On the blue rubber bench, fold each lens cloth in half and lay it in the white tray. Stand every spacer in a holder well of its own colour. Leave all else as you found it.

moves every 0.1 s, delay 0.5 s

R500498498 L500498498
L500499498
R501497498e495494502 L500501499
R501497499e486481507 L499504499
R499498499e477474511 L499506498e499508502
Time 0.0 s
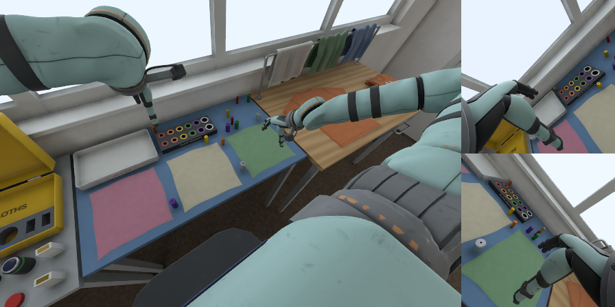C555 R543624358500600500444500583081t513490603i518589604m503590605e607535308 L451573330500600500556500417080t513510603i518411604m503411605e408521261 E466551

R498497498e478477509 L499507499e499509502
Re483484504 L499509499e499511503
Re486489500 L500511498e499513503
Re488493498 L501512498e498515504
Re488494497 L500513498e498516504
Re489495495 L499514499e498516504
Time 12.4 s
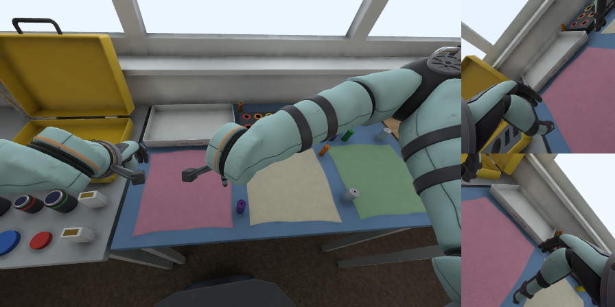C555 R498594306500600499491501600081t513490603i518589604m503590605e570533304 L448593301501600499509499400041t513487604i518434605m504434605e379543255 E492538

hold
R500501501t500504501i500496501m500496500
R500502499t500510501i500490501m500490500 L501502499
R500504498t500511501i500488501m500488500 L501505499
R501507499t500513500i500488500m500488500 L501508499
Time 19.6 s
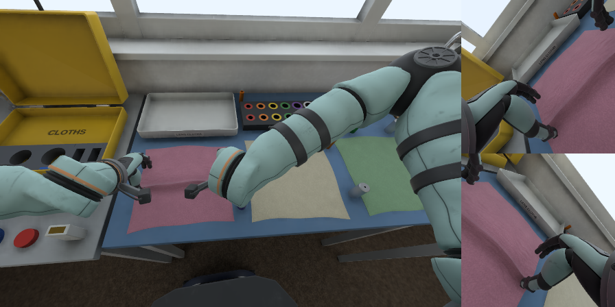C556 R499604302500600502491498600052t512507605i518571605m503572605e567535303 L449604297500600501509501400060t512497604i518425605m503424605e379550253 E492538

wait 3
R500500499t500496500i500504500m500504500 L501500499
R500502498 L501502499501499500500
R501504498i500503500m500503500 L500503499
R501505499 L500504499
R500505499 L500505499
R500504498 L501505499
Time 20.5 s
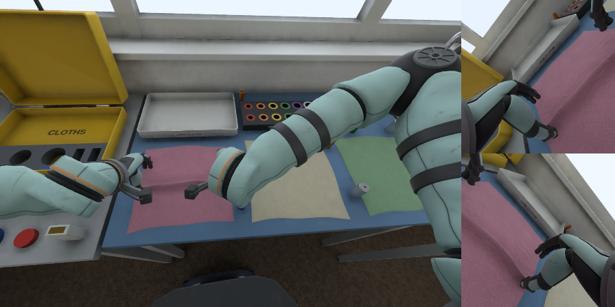C556 R499604302500600501491499600052t512507605i518572605m503572605e567536303 L449604297500600501509501400060t512497604i518425605m503424605e379551254 E492538

R501504498 L501504499
R501503498 L501503499
R500502499 L501502499
R500501499
L500500499
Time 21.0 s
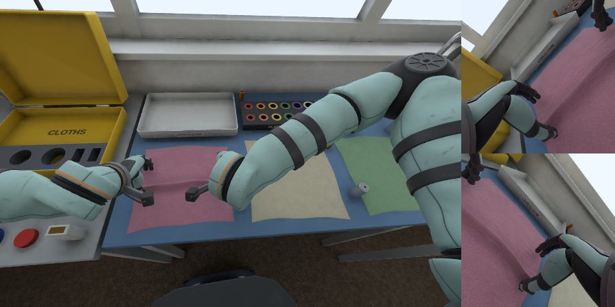C556 R499607302500600501491499600059t512504605i518575605m503575605e566538304 L449607297500600502509502400060t512497604i518425605m503424605e379553254 E492538

R501500499
Rt501500500
hold
Rt501503500i500498500m500497500 Lt500496500i500505500m500503500
R501500498t500508500i500492500m500491500 L501500498t500490500i500510500m500508500
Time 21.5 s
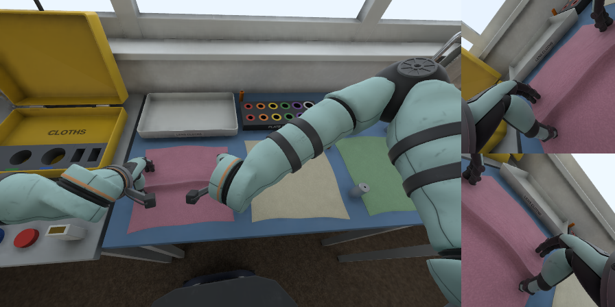C556 R499608302500600501491499600059t512504605i518575605m503575605e566539304 L449609297500600502509502400060t513497604i518425605m503424605e379554254 E492538

R501500496t500512500i500488500m500488500 L501500496501500500500t500487500i500513500m500512500
R501500496t500512500i500488500m500488500 L501500496t500487500i500513500m500512500
R501500496t500511500i500493500m500489500 L500500496t501500500i500505500m500512500
R501500497t500499500i500495500m500495500 L500500497t500502500i500504500m500505500
R501500497t501500500i500499500m501500500 L501500497t499500500i500500501
R501500496t501514498i500490498m500496499 L501500496t500485499i499509499m500503499
R501500495t503528493i499482495m500491497 L502500494t502471494i499518495m500508497
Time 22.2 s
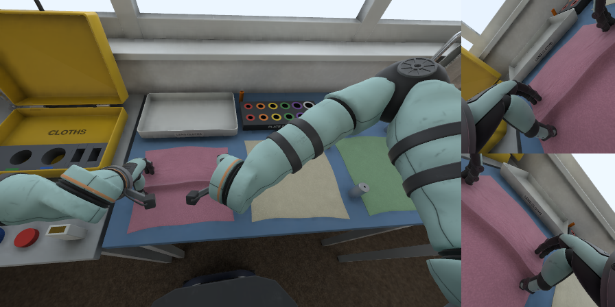C556 R499608301500600501491499600047t512508605i518566605m503568605e566539304 L449609296500600502509502400047t512493604i518435605m503432605e379554254 E492538

R501500495t504538487i499475491m500486496 L502500494t504461487i499525491m500513496e500522495
R501500497i499480492m500487496 L501500497t504467487i499520492m501513496e500542487
R500499497t501513495i500490497m500491499 L500499497t501486495i500510497m500509499e502544485
Rt500506499i500493499m500497501 Lt501494498i501506499m500503501e504536487
R501498497t500501500i501495500m500500502 L500499498t501498500i503504500m500500502
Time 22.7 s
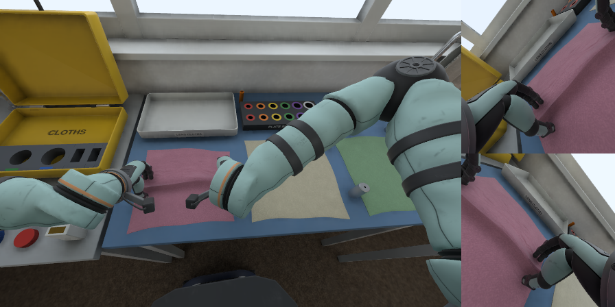C556 R499608299500600501491499600031t513515604i518557605m504560605e565539304 L449608294500600502509502400032t512487604i517443605m503441605e379555253 E492538

R501499498t500500501i500496500 Lt500500501i501504501e502508497
Rt499499501 L501499499t499502501i500502500m500500501
Rt499498501i500498500m500500501 Lt499502501i500502500m500500501
Rt499498501i500499501 Lt500502501i500501500m500501501
Rt499498501i500500501 Lt500503501i500500501m500500501
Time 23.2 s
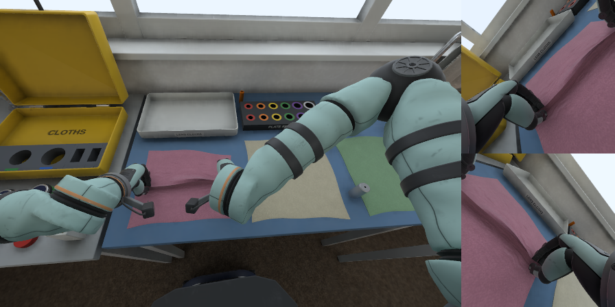C556 R499609298500600502491498600001t514533601i517546603m503547603e564539304 L449609293500600502509502400000t514467601i517455603m503454602e380572247 E492538

hold
Lt500503501
R501500500t500494502i500506502m500505502 L501499499499500500500t499505501i500496501m500496501
R501500501499501499500t499482502i501521503m500518503 L501500500t499511502i500486502m500488502
R501500501t499472501i500529502m500528502 L501500501499500500500t499516501i500479501m500485501
R500501502t499471499i500533499m500526500 L501500502t500516501i500479501m500484501
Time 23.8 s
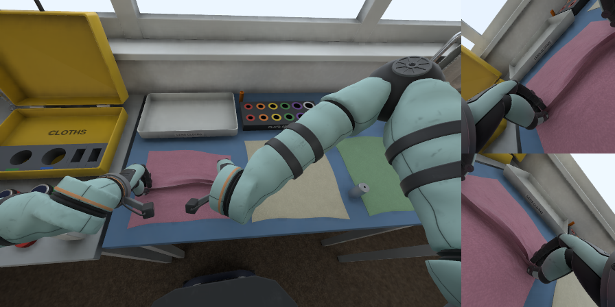C556 R499609298500600502491498600005t513529604i518544605m503547604e564539304 L449609293500600502509502400003t513470603i518456604m504454604e380573247 E492538

R500502504t500475498i500532497m500523499 Lt500515500i500481499m500483500
R500502505t500489499i500527495m500521497 L500500503t500512500i500486499m500486500
R501501504t500497499i500514496m500519497 Lt500510500i500489499m500488500
R501500502t500501500i500502499m500517497 L500500501t500509500i500498500m500492500
R501499502i500494502 L501500501i500504501
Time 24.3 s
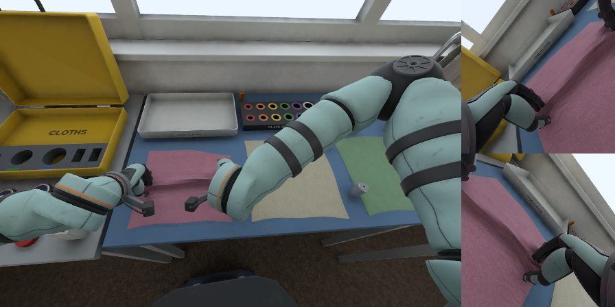C556 R499609299500600501491499600047t512507606i518564607m503568606e564539305 L449609294500600501509501400027t512481604i518441606m504442605e380573248 E492538

R500499502t500505501i500490503m500498501 L501500501t500498500i500503501m500498500
R500499502t500510502i500489503m500491503 Lt500487499i500507500m500504500
R500499502t500515502i500489502m500488503 L500500501t501476496i500512499m500508500
R500500502t501519501i500488501m500489502 Lt503467491i500519497m500512499
R501500502 L501500502t502474492m500511498
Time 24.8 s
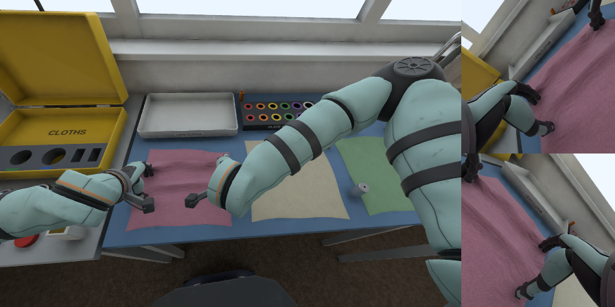C556 R499609300501600500492500600081t513494604i518587603m503591602e565539304 L449609295500600501509501400048t513489604i518429605m504429605e380573248 E492538

R501500502t501510500i500495500 Lt501490497i500508498m500509499
R501501502t500505500m500496500 Lt499504503i500500501
R501501502t500502499i500499499 Lt499509505i500497501m500502501
R500501503t500501499i500500499 Lt499509504i500496501
R500501503t500500499i500502500 Lt499519504i500491502m500497502
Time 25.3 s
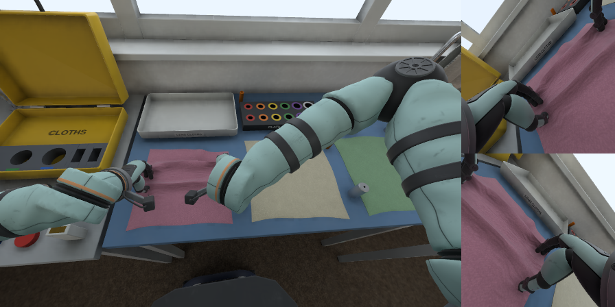C556 R499609302501600501492500600057t513506605i518573606m503580605e565539304 L449609296500600501509501400008t515462598i518446603m504437604e380573248 E492538

R501500503t500502500i500500499m500497500 Lt499521503i500488502m500490502
R501500503i500499500 Li500489501m499489501
Ri500499500 Lt500514501i500489500m499488501
R500500501 Lt500511500i500492500
Rt500503500 Lt500510500i500496500m500494501
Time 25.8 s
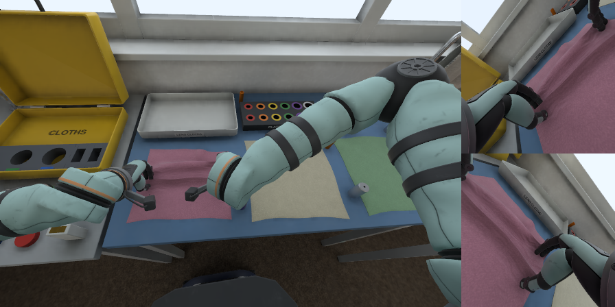C556 R498609303501600501492500600054t513506604i518570606m503575605e566539304 L449609296500600501509501400015t513470603i518444604m504442604e381573248 E492538

Ri500501500 Lt500509500i500501500
Rt500502500 Lt500507500i500503500
hold
Lm500497501
Lt499502500
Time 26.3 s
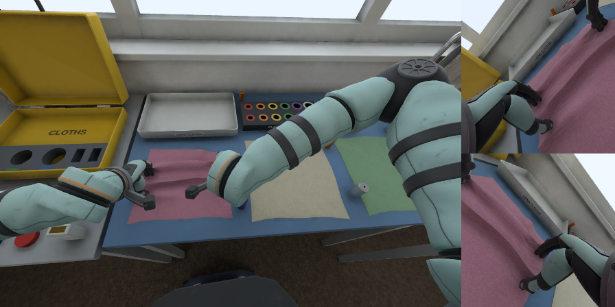C556 R498609304501600501492499600052t512506605i518569606m504572605e566540304 L449609296500600501509501400043t513487604i518430605m503432605e380573248 E492538

hold
Rt500504500m500500501 Lt499500500
R501498500499500500500t501514499i500493499m500496500 L500499500499500500500m501498501
R501495500498500500500t502528496i500485498m500492499 L501498500498500500500t499499501
R500493498497500500500t503537489i499476494m500486497 L501497500497500500500t500498500
R501493495497500500500t500494500i500505500m500499500 L501497499496500499500t500497500m500498500
R502496494497500500500t499482503i500512502 L501498499496500499500m500499500
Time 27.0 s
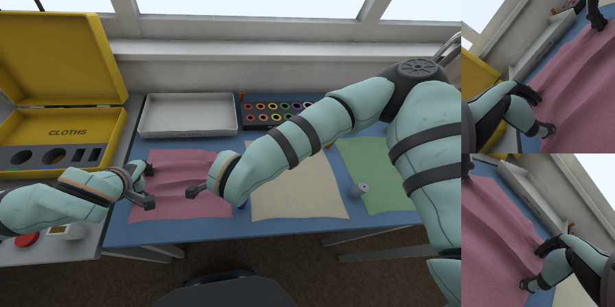C556 R498609304501600501492499600052t512506605i518569605m503572605e566540304 L449609296500600501509501400046t513492604i518433605m503432605e380573248 E492538

R501498495497500500500i501516503 L501498500
L501498500499500500500t500499500m500501500
hold
Lm500502500
hold
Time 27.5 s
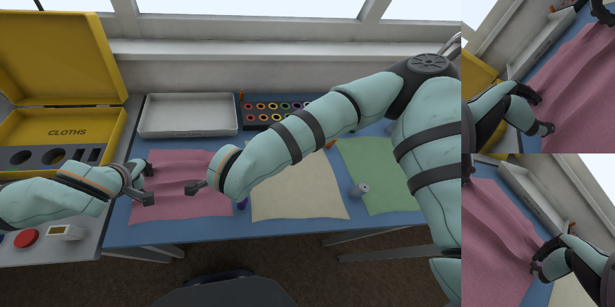C556 R499607302501600495492505600028t514523603i517561604m504565605e567538304 L449608296501600495509495401045t512489604i518433605m504431606e381571249 E492538

R501500497
R502501495499500500500 L500499499499501500500
R501502495
R501502497
R501502499 L501500499
R501501499 Lm499501499
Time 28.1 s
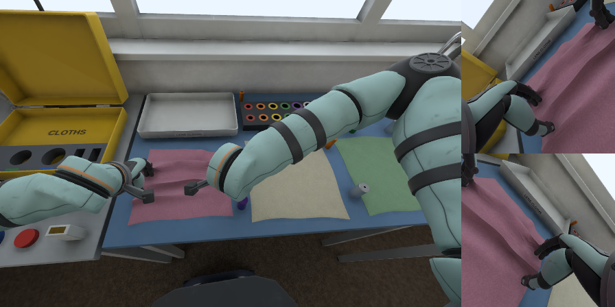C556 R499607302501600494492506599044t513511605i518567605m504568605e567538304 L449608296501600494509494401043t512488604i518433605m504433606e381571250 E492538

R500500499 L501500500
R500500500
R500500502 L500500502
R500500504m500500501 L500500504
R500500505i500502500m500501501 L500499505
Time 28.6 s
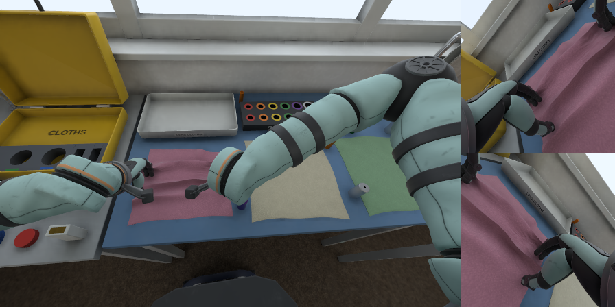C556 R499608301501600493492507599044t513511605i518567605m504568605e567539304 L449608296501600493509493401043t512488604i518433605m504433605e381571250 E492538

R500500506 L500499505m500500501
R500500506m500503501 L500499505i500497500m500499501
R500500506i500504501m500504501 L500499505
R500500506i500505501m500505501 L500500506i500497500m501498501
R500500506 L500500506m501498501
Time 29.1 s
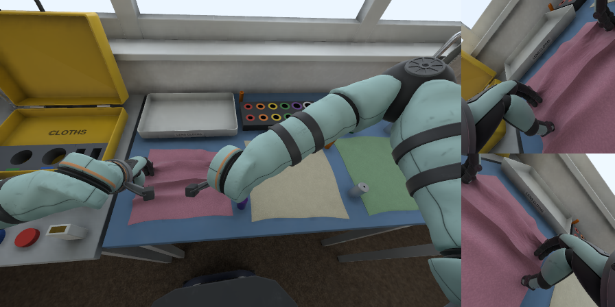C556 R499608302501600493492507599042t513511605i518565605m504565605e568539304 L449608298501600493509493401041t512488604i518435605m503434604e381571250 E492538

R500500506i500506500m500505501 L500499505m501497501
R500500506m500505501 L500499505
R501500505i500506500 L500500505m500496501
R501500504 L501500503
Lm500495501
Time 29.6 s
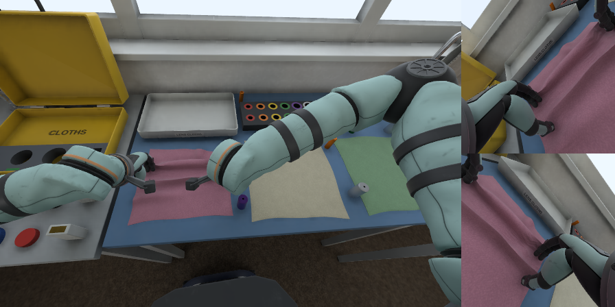C556 R498608306501600493491507599043t513511605i518565606m504566605e569540304 L448608301501600493509493401041t512488604i518433605m504436605e382571251 E492538

Rm499504501 Lm500494501
Ri501502500
Li501499501m499493501
Ri501501500
Rm500504500 Lm499493501
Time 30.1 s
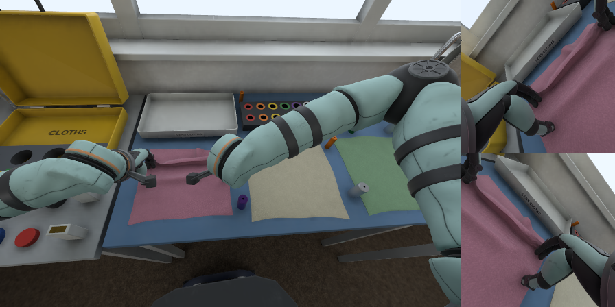C556 R498608308501600493492507599045t513511605i517569606m504568605e569540304 L448608303501600493509493401041t512488604i518433605m504436605e382571252 E492538

hold
R500499500501500501500i500500499 L500498500501500500500
R499497500502500501500i500499500 L500497499
R499496499502500500500 L501496498502500501500
R500496498503500500500m500499500 L501496497503500501500i499500499m500499500
Ri500499500m500497500 L501497497502500500500i499501499m501503499
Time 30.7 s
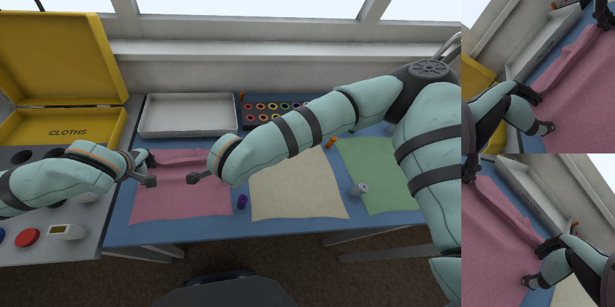C556 R498608308501600493492507599046t513511605i518569605m503568605e569540304 L448608303501600494509494401042t512488604i518434606m503433605e382571252 E492538

L501498498501500500500m501504499
Lm500504500
Rm500499500
Rt500502500i500498500m500498500 Lt500498500i500502500m500502500
R500499501501500500500t500505500i500495500m500495500 L500498501501500500500t500495500i500505500m500505500
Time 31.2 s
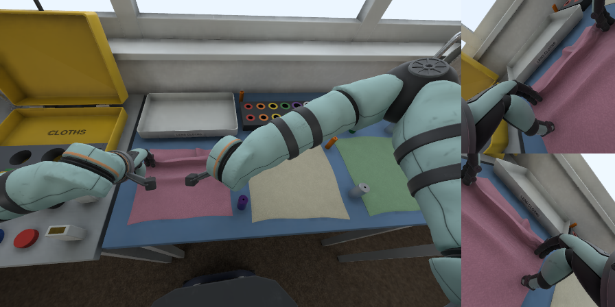C556 R498607307500600497491503600047t513511605i518569605m503571605e569539303 L448607302500600497509497400045t512488604i518433606m503429606e382571251 E492538

R499499503502500500500m500495500 L500499502502500500500m500505500
R499499501502500500500t500505500i500495500m500495500 L501499500t500496500i500504500m500505500
R500499499t500501500i500499500m500499500 L501499497501500500500t500497500m500501500
R501499498t500509498i499494499m500497499 L501499497t501487498i500508499m500504499
R501500498t500501500i500498500m500498500 L501500498t500499500i500501500m500501500
R501502499t500507499i500495500m500497500 L501501499t500501500
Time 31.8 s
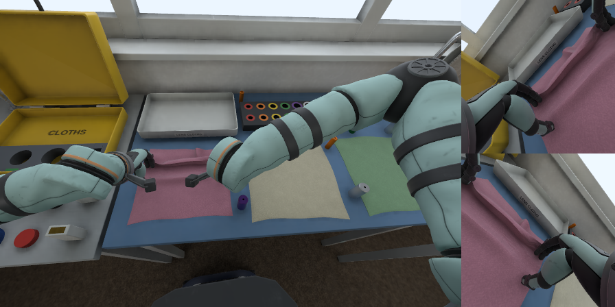C556 R498607308500600498491502600040t513513605i518565605m503566605e568539304 L448607303500600499509499400037t513486604i517436605m503435605e382571250 E492538

R501502499t501514497i500491498m500494499 L501502499
R501501499t500499500i500501500m500499500 L501502499
R500501499m500501500
Li500499500
Rm500503501
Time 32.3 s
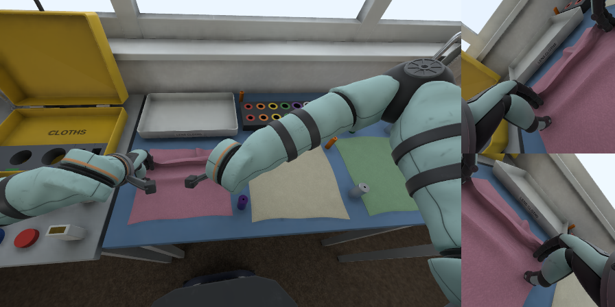C556 R498608308500600500491500600029t513519604i518560605m503561605e568540304 L448608302500600500509500400024t513478604i517442605m503440605e382572250 E492538

Rt500496501i500503501m500503501
Ri500503501
Rt500496501i500504501m500504501
R501498500 L501498499
R501497500 L501496499
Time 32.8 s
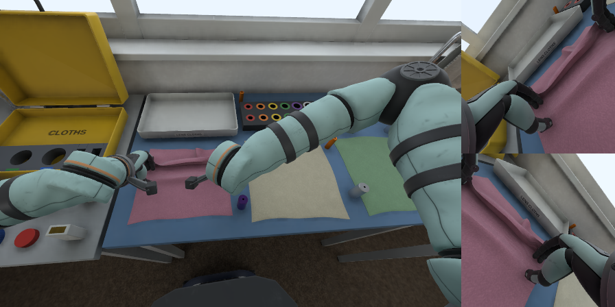C556 R498609308500600500491500600026t513520604i518559605m503559605e568541304 L448609302500600500509500400030t513482604i518440605m503439605e382573250 E492538

R501495499 L500495500
R501494499t500501500i500499500 L500494500
R500495499m500499500 L501495499
Rm500498500
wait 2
R501499500501500500500t500504500i500496500m500496500 L501498501501500500500t500496500i500504500m500504500
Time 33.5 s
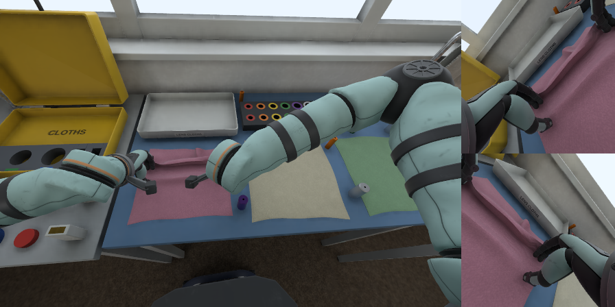C556 R498608308500600499491501600034t513516605i518562606m503562606e568539304 L448608302500600500509500400030t513482604i518439605m503439605e382572250 E492538

R501499500502500500500t500510498i500493499m500497499 L501498502502500500500t501492499i500505499m500503499
Rt500503500i500497500m500498500 L500499501t500499500i500501500m500502500
R500500499t500508498i500494498m500497499 L500500501501500501500t500496500i500502500m500502500
R500501499t500498500i500501500m500499500 L500501500t501486496i500509498m500506498
R501502499 L501502499t500498500i500501500m500501500
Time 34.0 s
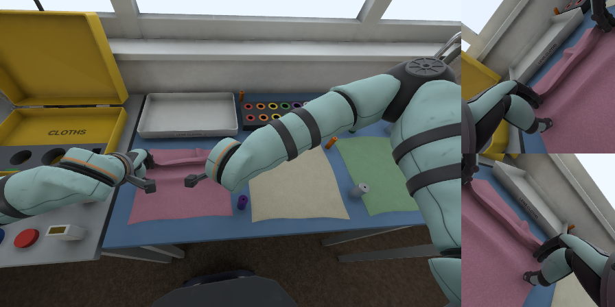C556 R498607308500600500491500600030t513518605i518560606m503560606e568539304 L449607303500600500509500400029t513481604i518440605m503440605e382572250 E492538

R501503499 L501502499t501492498i500505499m500504499
R501503499 L501502499t499508502i500496501m500498501
L501501499i500497501
hold
Rt500499501 Lt499507502m500497501
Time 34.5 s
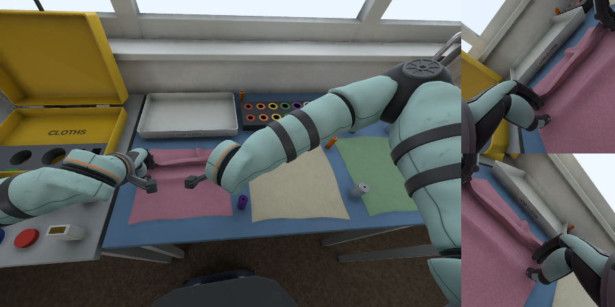C556 R498608309500600501491499600020t513524604i518556605m503557605e568540304 L448608303499600502509502400010t514470602i518448604m503446604e382573250 E492538

Lt499507502
Ri500494500m500493500 Lt499508502
Ri500488498m500487497 Lt499508501m500498501
Ri500488498m500487497 Lt499509501
Ri500487497m501489496 Lt499510501
hold
Lt500509501
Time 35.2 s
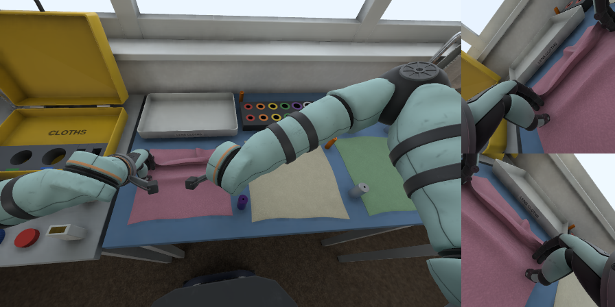C556 R498609309500600501491499600021t513523604i518557605m503557605e568541304 L448609304499600502509502400017t513474604i518444605m503444605e382573250 E492538

hold
Lt500508501
hold
hold
R500498499500500500500i500517503m499516504 L501500498499500500500
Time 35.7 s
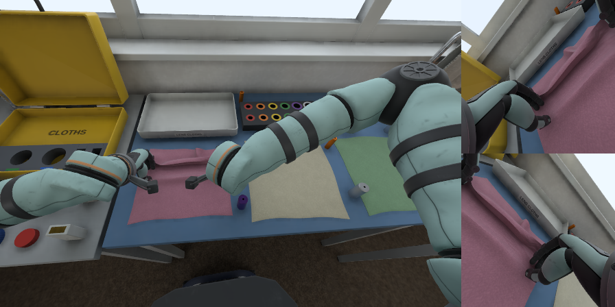C556 R498609309500600501491499600005t513523604i518540602m504541601e568541304 L448609304499600502509502400021t512477604i518444605m503443605e382573250 E492538

R501496499499500500500 L501500498498500499500
R501496499498500500500 L501499499498500499500
R500496499 L501499499498500500500
R500497500498500500500 L501499499497500500500t500503501
L501499499497500500500t500500501
R501499500498500500500 L500499499498500500500t500495500
R501499499498500500500 L500499499498500500500t500494499m501500500
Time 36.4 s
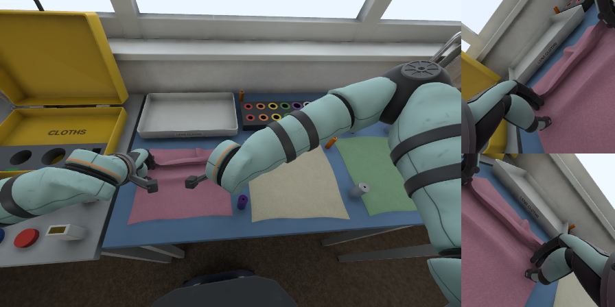C556 R498608309500600500491500600019t513522605i518553605m503554604e568540304 L448609304500600500509500400024t512481605i518444605m503443605e382573250 E492538

R501500499 Lt500494499
R500501499499500500500 L501499499
R500501499 L501500499
R501501499
R501501499
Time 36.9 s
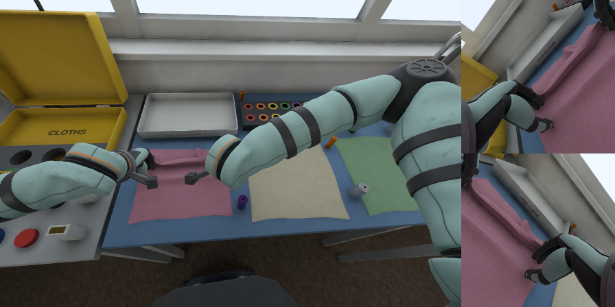C556 R498608309500600496491504600022t513522605i518556605m503557605e569540304 L448608304500600496509496400027t512482606i518444605m503442606e382572251 E492538

Lm499501500
hold
Rm500500501
hold
R501500498i500501501 L501500498
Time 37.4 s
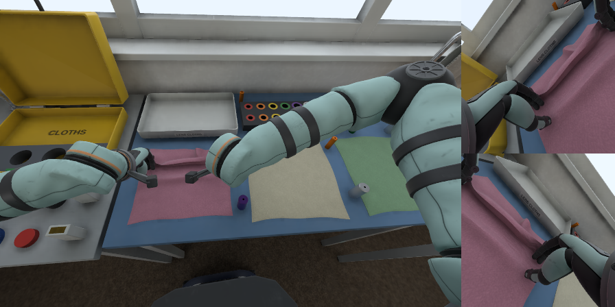C556 R498608309500600495491505599022t513522605i518556605m503557605e569540304 L448609304500600495509495401022t512478605i518444605m504443605e382572252 E492538

R501500497 L501500497
R501500496m501500501 L501500496
R501501495 L501500495m500502500
R501501494 L501500494
R501501493i499500499 L501500495
R501501494i500499499m500496499 L501500495i501503500
R501502494m500494499 L501500494
R501502494m500493498 L501500494
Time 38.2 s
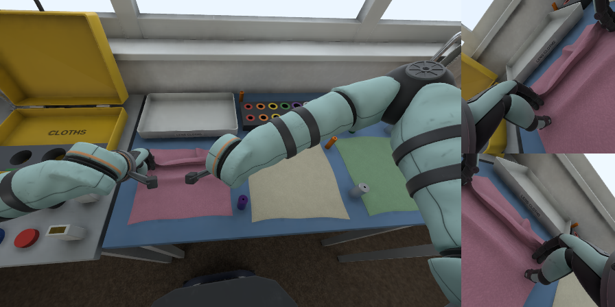C556 R498608308500600495491505600024t513522605i518557606m503558606e569540304 L448608303500600496509496400023t513478605i518442605m503442605e382572251 E492538

R501501493m500493498 L501501495i500506499
R501501493m500493498 L501501495m500499500
R501500495m500494499 L501501494i499508499
Rm499498500
Rm500502501 Li499509498
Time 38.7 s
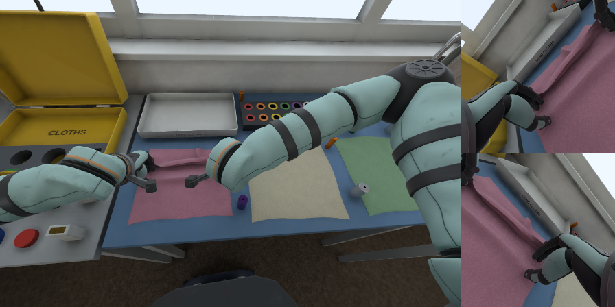C556 R498608306501600496491504600024t513522605i518556605m504560606e568540304 L449608301500600496509496400023t513478605i518440606m503444605e382571251 E492538

Rm500504501 Li499509498
Ri499496500 Li499509498
R500500498 L500500498499500500500
R500499499499500500500i499495500 L500498499498500500500i500501500
R500497500498500500500 L500495500i501496501
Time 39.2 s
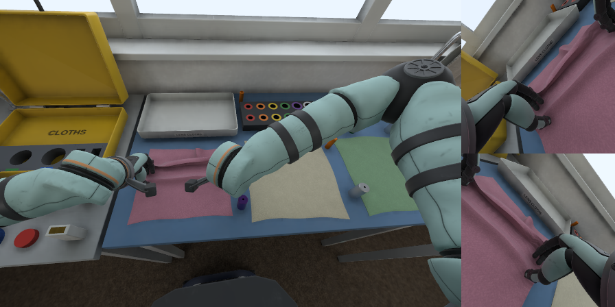C556 R498608305500600495491505600022t513522605i518559605m503553604e568540304 L449608300500600496509496400023t513478605i518440606m503443605e381571250 E492538

R501495500i500495499 L500494500499500500500i501494501m500501500
R501493499i501499499 L501494500
Ri501502500 L501495500
hold
hold
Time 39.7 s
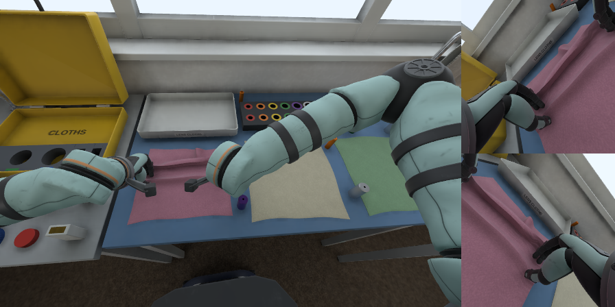C556 R498608305500600494491506599023t513522605i517557606m504556605e568539304 L449608299500600494509494401019t513478605i517449604m503443605e381571251 E492538

R500498499t500499500i500502500m500501500 L501498499t500501500i500499500m500499500
R501497499t500494500i500507500m500507500 Lt500507500i500493500m500494500
R501499501t500491500i500509500m500509500 L500498500t500509500i500491500m500491500
R500501503 L500500503
R500502503 L500502503
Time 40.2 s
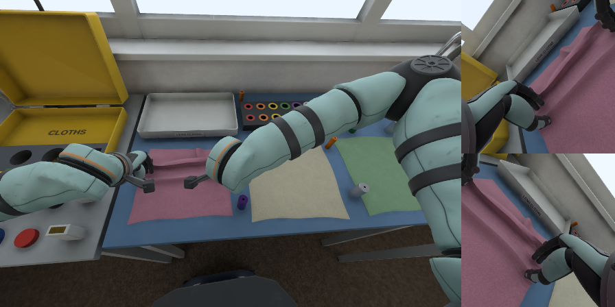C556 R498606305500600493491507599022t513522605i518556605m504557605e568538304 L449607300500600494509494401022t513478605i518443605m503443605e381570251 E492538

R500502501 L501503501
R500503499 L501503500500500500500
R501503499 L500502499
R501501499 L500502498
R501500498 L501501498
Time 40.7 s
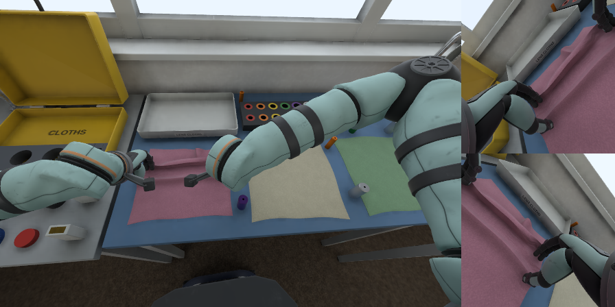C556 R498607306500600493491507599039t513514605i518565605m504565605e569539304 L449607301500600493509493401038t512486605i518435605m503435605e382570251 E492538

R501500497 L502501497
R501500496 L502501496
R501500495 L501500495m501501501
R501501494i499499500m499498500 L501500494
R501501493m499497500 L501500494
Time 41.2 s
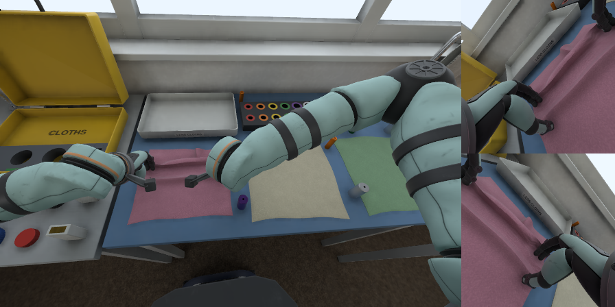C556 R498608306500600494491506599041t513513605i518566605m504566605e569540304 L448608301500600494509494401040t512487605i518435605m503434605e382571251 E492538

R502500493m499495500 L501500494
R502501493m500493500 L501501493m500504500
R501501493499500500500i501500500m500493500 L502501493m500506499
R501501493m500492500 L502501493m500507499
R501501493 L501501493m500508499
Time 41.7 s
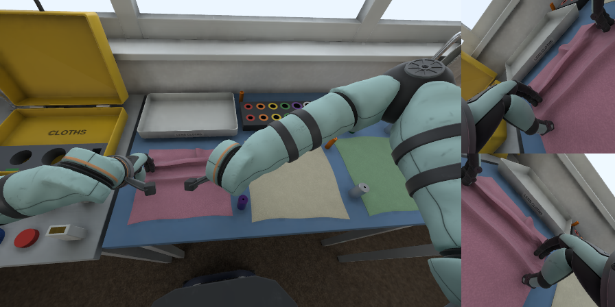C556 R498608304500600494491506599043t513513605i517566605m503570605e568539304 L449608299500600494509494401041t512487605i518434605m504432606e381571251 E492538

R501501492m501491500 L501500493m500507499
R501501492m501491499 L501500493m500507499
Rm501491499 Lm500506499
hold
Li499503500m500498501
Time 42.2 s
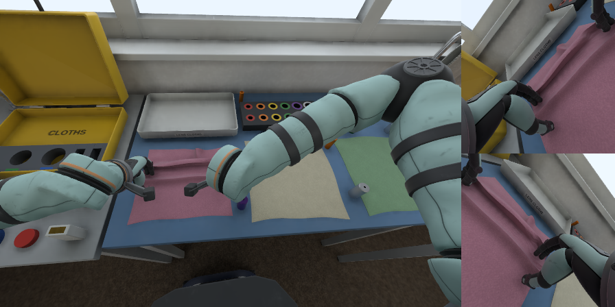C556 R498608302501600494491506599042t513513605i518565605m503569606e567539304 L449608297500600494509494401041t512487605i518434605m504432605e381570250 E492538

R501500498m500497499 Lm500496501
Li499504500
Ri499499500m500503500 Lm500497500
Rm500505501 Li500504500m500497500
Rm500505501 Li500504500
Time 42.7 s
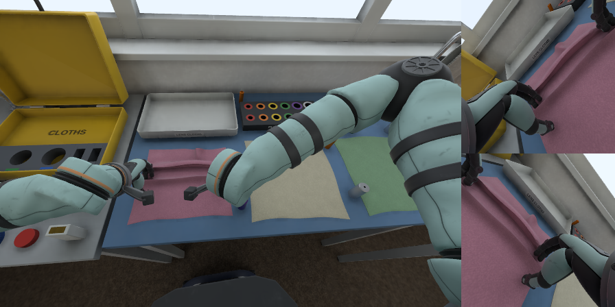C556 R498608300500600494491506599039t513513605i518566605m504562605e566539304 L449608295500600494509494401039t512487605i518432605m504439604e380570249 E492538

R501498499m500504501 L501498499i500505500
R501496500500500500500 L501496500500500500500m500498501
R501496501501500500500 L501495503501500500500
R500496502502500500500 L500496505502500500500i500499500m500501500
R500497504503500500500 L500497506503500500500i500497500
R500499505 L500499506503500501500
